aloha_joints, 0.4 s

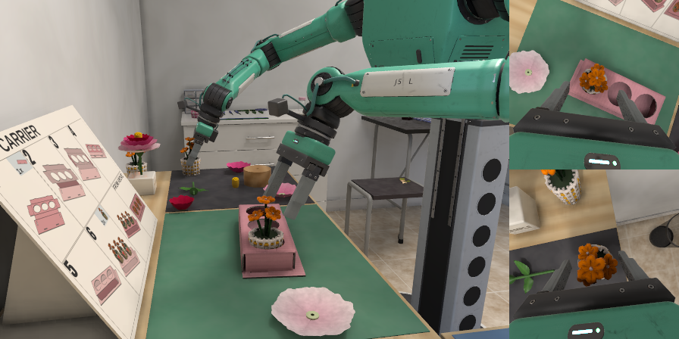R joints 58 58 -86 101 43 -59 -111, 610 -361 53, 42 -9 -90, -21 -98 0, 86. L joints 50 53 -73 117 37 -74 -114, 561 245 109, 46 1 -89, 0 -100 -1, 86. Torso joints 711. Base. Camera 816 843 346, -32 -91 -27, -94 33 0
[0.868, 0.928, -1.273, 2.046, 0.642, -1.294, -1.996, 0.78, 1.020, 1.019, -1.507, 1.770, 0.751, -1.027, -1.935, 0.78, 0.711, 0.000, 0.000, 0.000]

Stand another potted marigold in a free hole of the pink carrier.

[0.883, 1.090, -1.212, 2.197, 0.741, -1.367, -1.922, 0.78, 1.019, 1.018, -1.507, 1.768, 0.747, -1.025, -1.933, 0.78, 0.711, 0.000, 0.000, 0.000]
